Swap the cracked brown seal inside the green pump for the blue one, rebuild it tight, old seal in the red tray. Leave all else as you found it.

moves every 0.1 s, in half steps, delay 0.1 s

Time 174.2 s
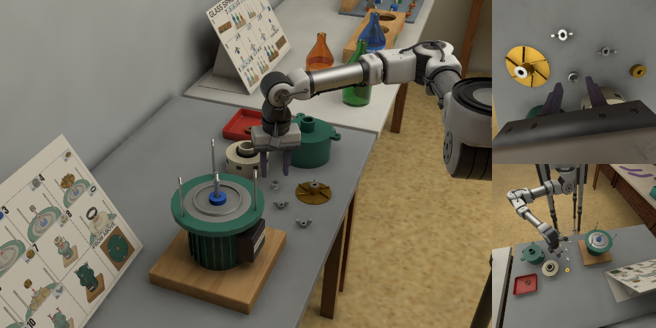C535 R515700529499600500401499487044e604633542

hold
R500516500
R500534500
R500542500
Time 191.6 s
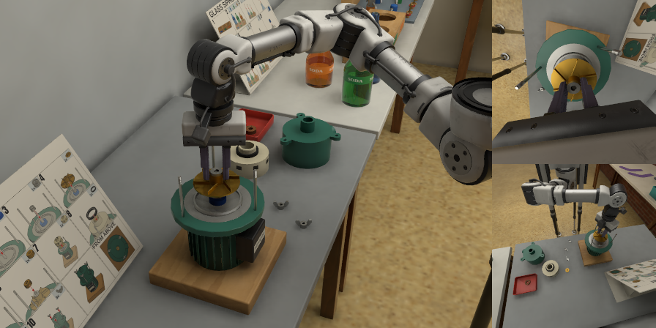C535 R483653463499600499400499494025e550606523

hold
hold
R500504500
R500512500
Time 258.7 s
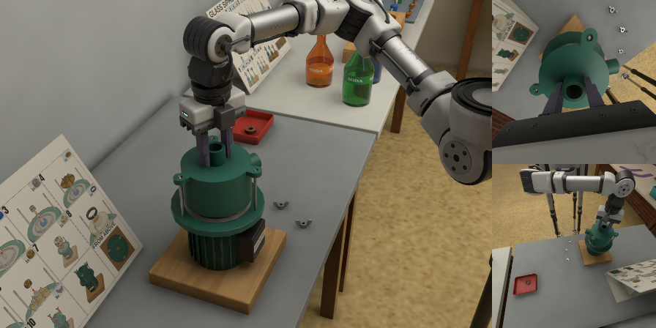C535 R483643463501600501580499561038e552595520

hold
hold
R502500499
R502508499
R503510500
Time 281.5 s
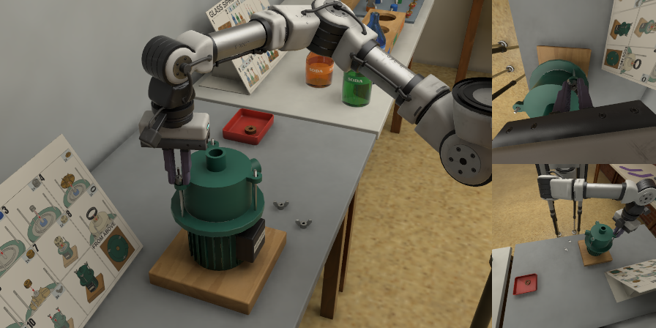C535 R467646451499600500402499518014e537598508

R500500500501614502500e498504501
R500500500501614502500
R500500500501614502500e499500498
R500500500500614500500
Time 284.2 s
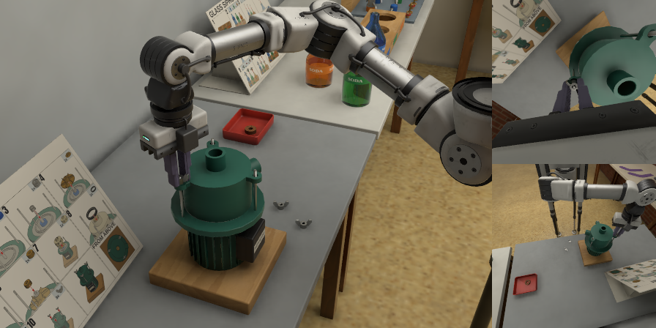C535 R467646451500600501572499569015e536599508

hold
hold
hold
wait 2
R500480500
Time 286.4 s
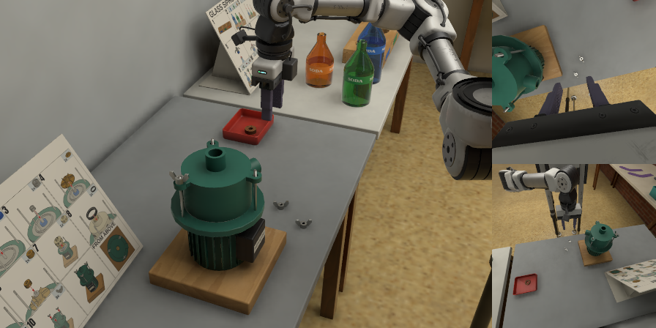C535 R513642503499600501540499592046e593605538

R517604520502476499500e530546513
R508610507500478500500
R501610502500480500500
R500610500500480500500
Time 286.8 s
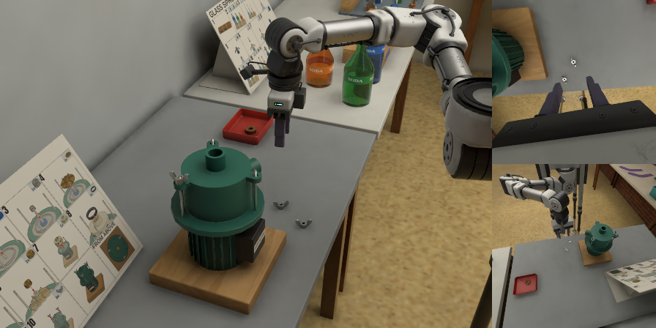C535 R517664509500600501523499597046e601615540

R500610497501480502500
R500606497501482502500
R500596497500486500500
R499574498500492500500
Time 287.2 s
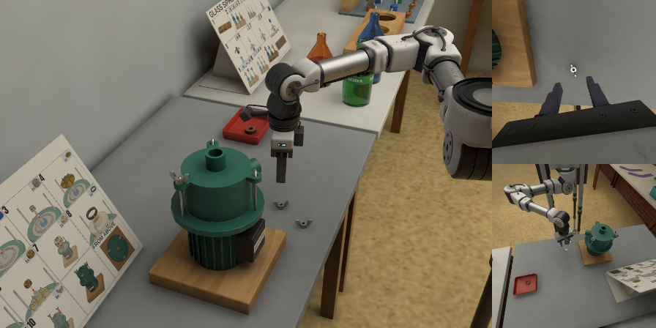C535 R517688509500600501509499600046e601626542

R500550500
R500524500
hold
hold
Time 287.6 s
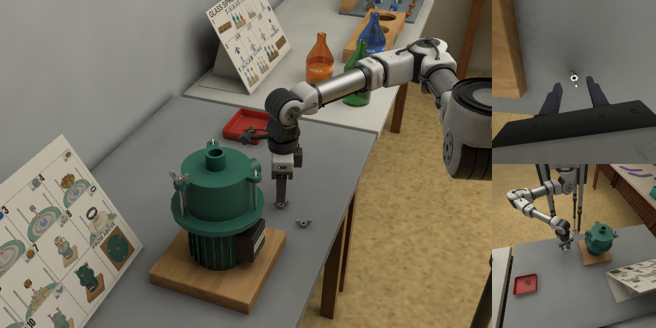C535 R517699509500600501506499600046e600632542

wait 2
R501510502
R501522502
R500534500
R502540499
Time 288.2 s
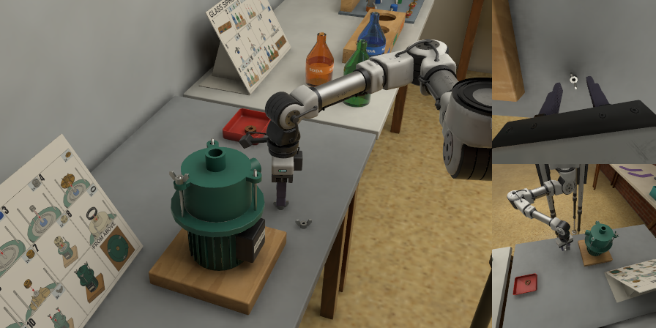C535 R517702509500600501506499600046e601633542

R502536499e499526498
R500526500
R500512500
hold
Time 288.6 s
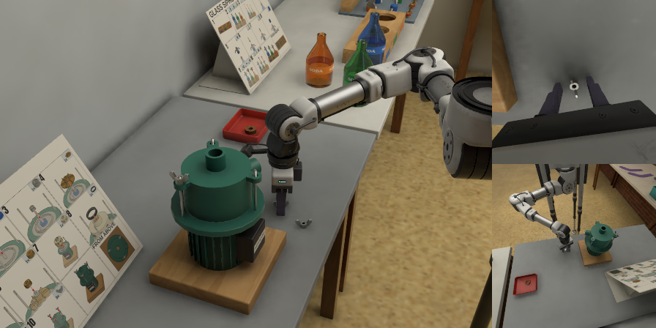C535 R517709509500600501506499600046e600638542

hold
R500500500500500500460
R500500500500500500460
R500500500500500500460
hold
R500500500500500500460
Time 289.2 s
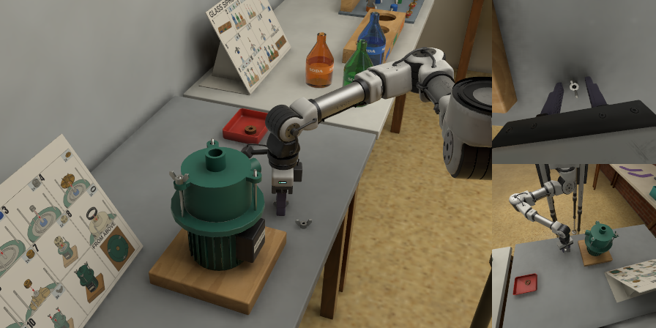C535 R517709509500600501506499600035e600638542

R500500500500500500472
hold
hold
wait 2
R500482500
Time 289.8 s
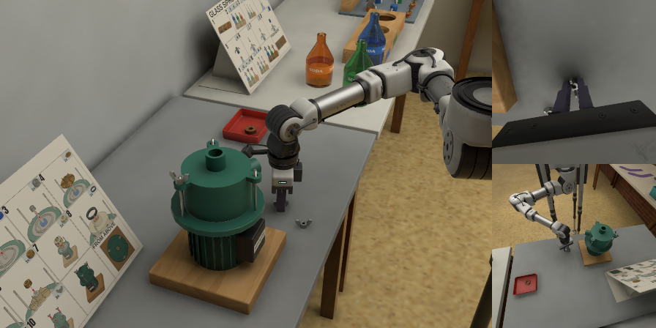C535 R517709509499600501506499600015e600638542

R500460500500496500500
R501432502500474500500
R501412502500450500500
R498398501500434500500e503448498
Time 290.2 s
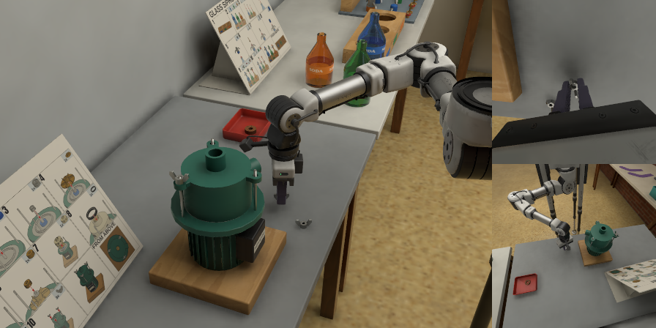C535 R518701509499600501498499600015e601633542

R498392501499428498500e503456498
R498390501499428498500
R500390503502428499500
R501390502502426499500
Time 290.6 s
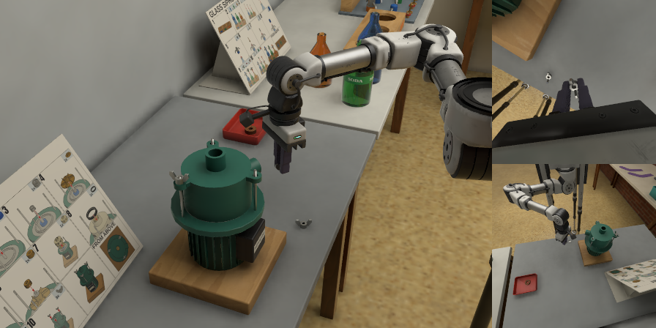C535 R517678509499600500449499586015e602623542

R500390500499426498500
R493394498499424498500e487448490
R487398492500420500500e480444487
R476410485502416499500e468448487
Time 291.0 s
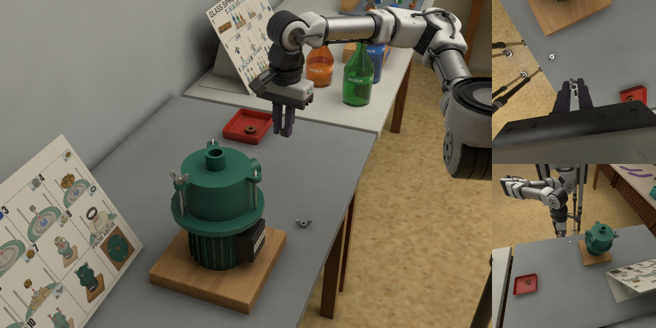C535 R517655509499600500412499547015e601613540

R468426477502416499500e456452485
R453444468500416500500e439468486
R443460461500414500500
R432476453499414498500
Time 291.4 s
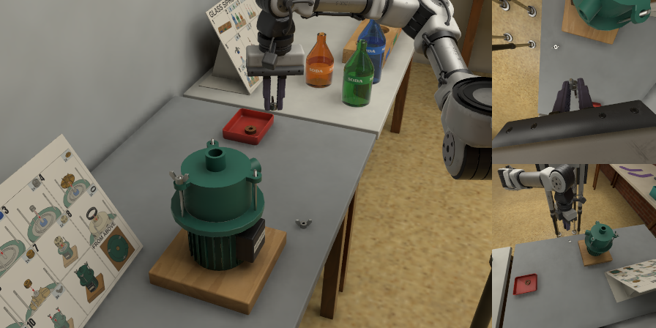C535 R510638504499600500401499486015e592603537

R425488447500414500500e409492479
R421496442500414500500e412482469
R420500440501416502500e406494465
R422508443500420500500e408514467
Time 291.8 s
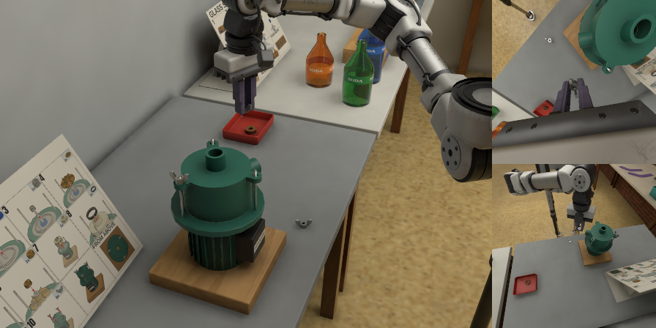C535 R495635493500600499429499430015e572602533

R430516450500428500500
R456526468501454502500
R483530488501482502500
R497522500
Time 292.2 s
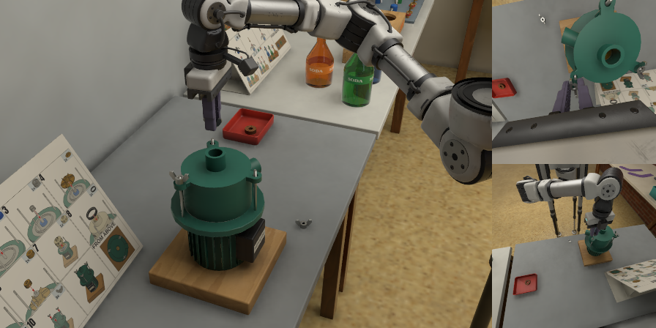C535 R481638482501600499471500404015e555605526

hold
hold
hold
R503506500
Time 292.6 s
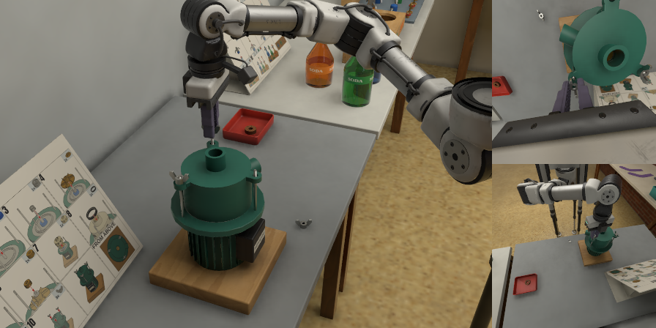C535 R480641482500600499472499404015e555607527

R503514500500498500500
R500514500500484500500e507494502
R500508500500470500500e509482498
R500504500500464500500e504490499
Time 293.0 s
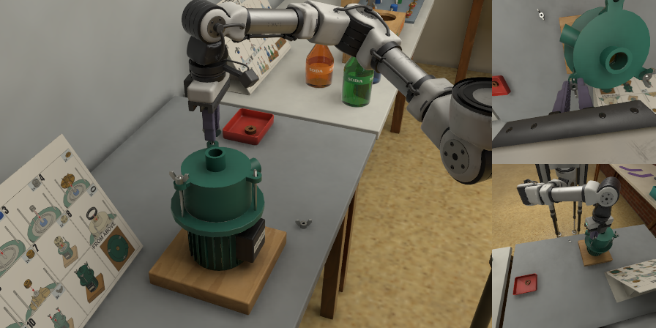C535 R481643482500600499477499403015e556607527

R500506500500462500500
R500506500500462500500
R500506500500464500500
R500504500500464500500
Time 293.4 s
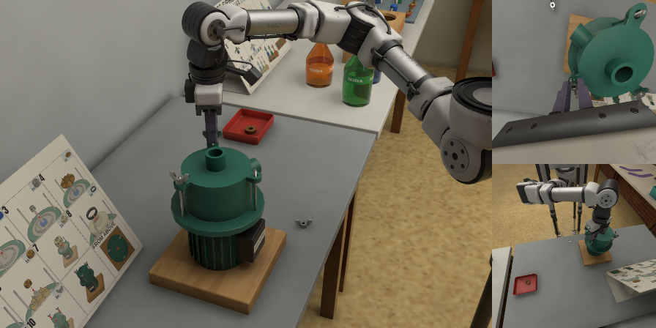C535 R481644482500600500504499400015e556607527

R500504500500466500500
R500506500500478500500
R500508500
hold
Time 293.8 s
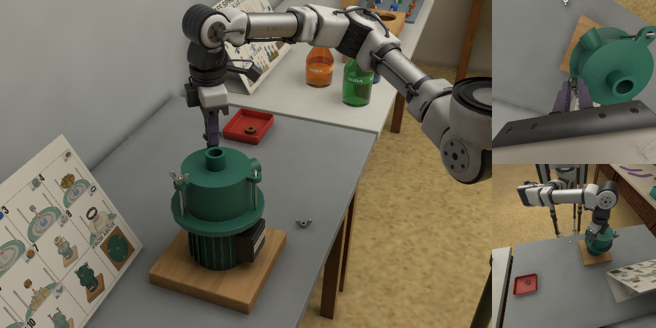C535 R481645482500600500526499404015e556609528

R500504500499500498500
hold
hold
R500504500500546500500
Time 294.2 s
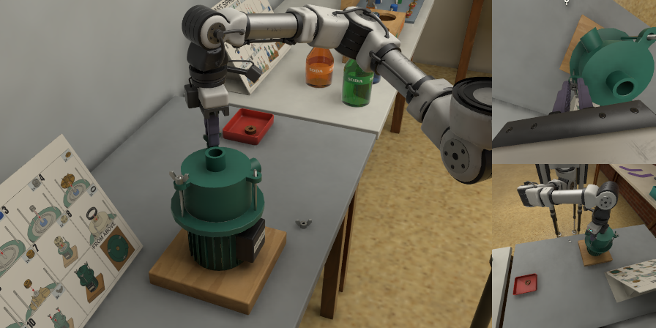C535 R481645482501600500527499404015e555609528

R500504500500592500500
R500504500500614500500
R500504500500616500500e514466495
R500504500498616501500
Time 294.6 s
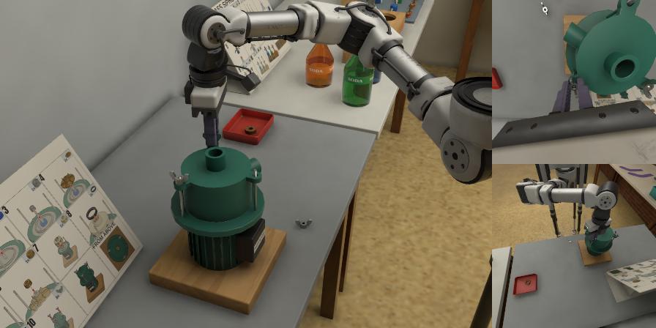C535 R481645482501600499475500403015e557606527

R500504500501616502500
R500504500500616500500
R500504500500616500500e504492499
R500504500500614500500
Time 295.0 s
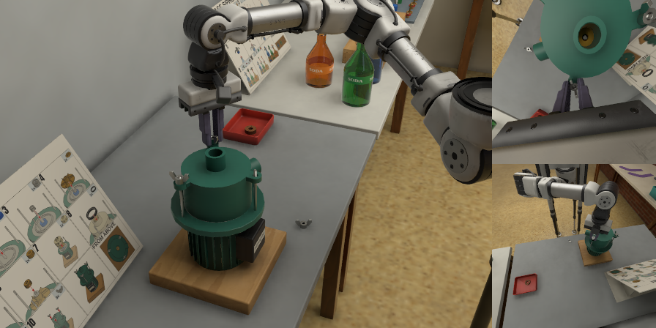C535 R481645482500600499411499454015e559598526

R500504500500606500500e500506503
R500504500501570502500e496516505
hold
hold
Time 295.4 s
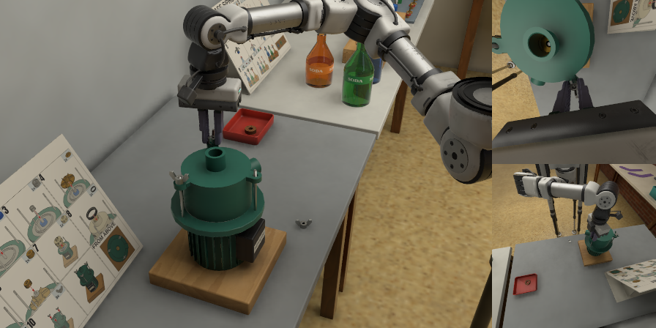C535 R481645482499600500403499523015e559599526

hold
R500504500500500500529
hold
hold
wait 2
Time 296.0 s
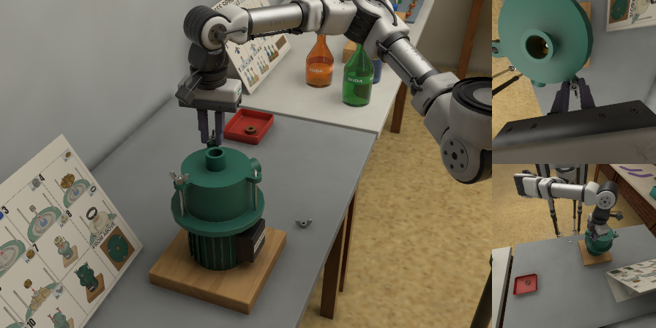C535 R481646482499600500403499524026e559600526

hold
R498496501
R492494503
R485494494
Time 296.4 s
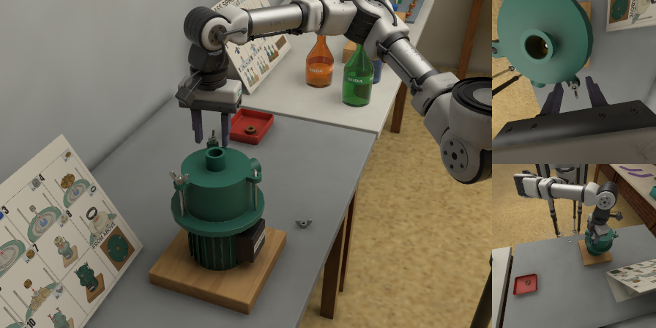C535 R481646482499600500403499524044e559600526

R480498477
R473500470
R466502478
R464502495
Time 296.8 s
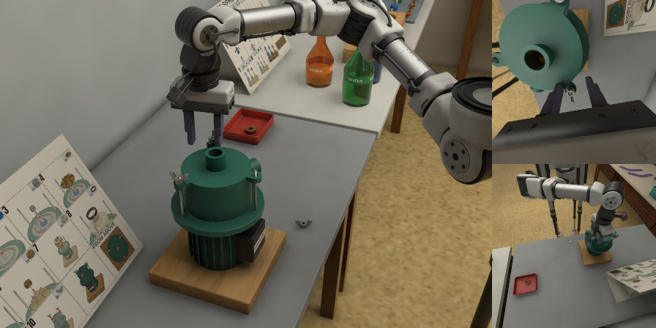C535 R475645478499600500403499524044e552599522

R465500514
R472500529
R486502541
R501502544
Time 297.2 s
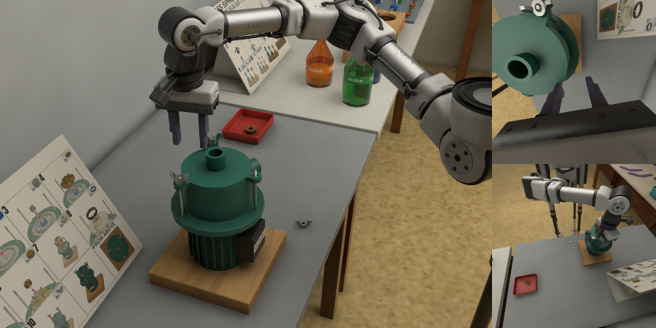C535 R469645480499600500403499524044e550600521

R515500546
R526500538
R537500522
R538500504
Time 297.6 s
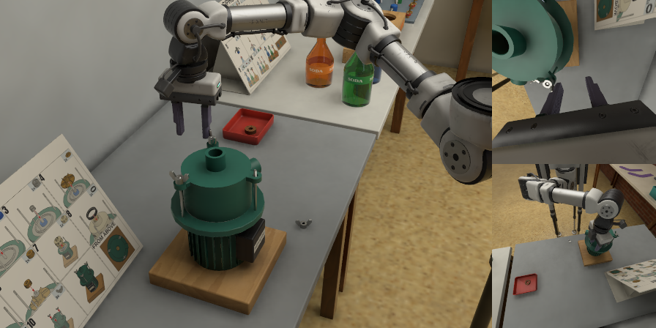C535 R472645489499600500403499525043e554601524

R535500486
R528500471
R517500460
R499500453
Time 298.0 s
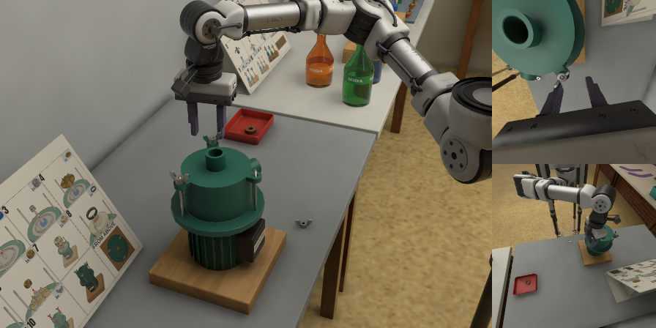C535 R479645487499600500403499525043e560600527

R485500454
R472500463
R464500479
R462500496
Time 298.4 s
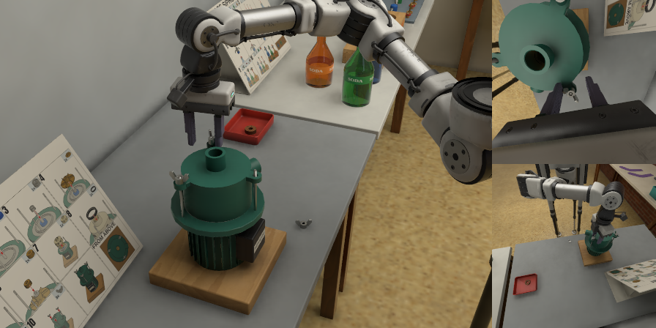C535 R477645479499600500403499524044e554599523

R465500514
R472502529
R486502541
R501502544
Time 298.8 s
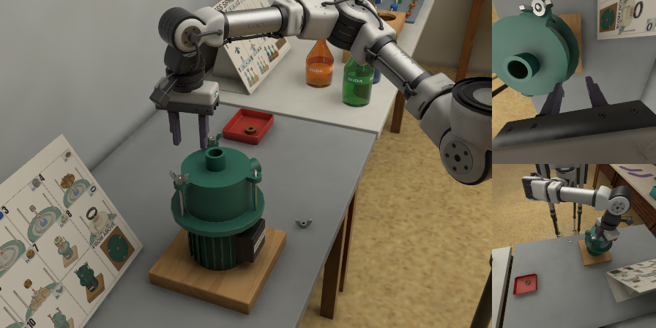C535 R469645480499600500403499524044e550600521

R514500545
R525500536
R537500522
R538500504
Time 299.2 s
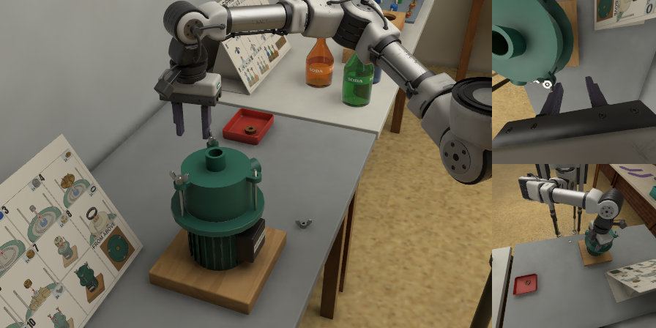C535 R472645489499600500403499525043e554601524

R536500488
R528500471
R517500460
R499498453
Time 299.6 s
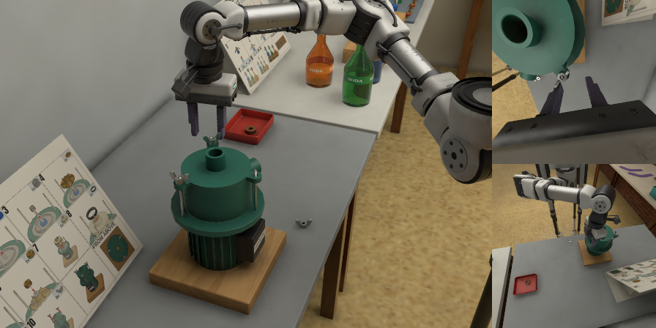C535 R479645488499600500403499525043e560600527

R483498455
R472500463
R464502479
R462502496
